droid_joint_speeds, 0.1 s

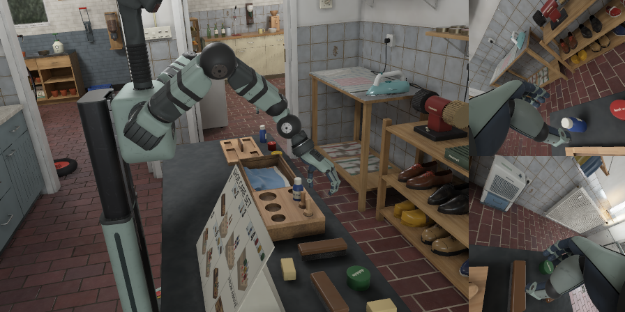R joints 135 19 18 102 44 2 19, 558 -306 200, -1 0 -100, 77 -64 -1, 54, tips 13 6 104, 18 73 106, 3 73 106, -11 73 102. L joints 131 63 28 72 43 0 -48, 536 576 187, -1 -1 -100, -84 -54 2, 66, tips 12 0 105, 18 -78 105, 4 -78 105, -11 -78 102. Torso joints 769. Base. Camera 251 -1259 728, 6 92 -39, 99 -10 -8

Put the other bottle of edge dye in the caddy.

[0.00, 0.00, 0.00, 0.00, 0.00, 0.00, 0.00, 0.33, 0.000, 0.000, 0.000, 0.000, 0.000, 0.000, 0.000, 0.000, 0.000, 0.000, 0.000, 0.000, -0.30, -0.04, -0.01, -0.35, -0.23, -0.12, 0.04, 0.18, 0.000, 0.000, 0.000, 0.000, 0.000, 0.000, 0.000, 0.000, 0.000, 0.000, 0.000, 0.000, 0.000, 0.000, 0.000, 0.00]
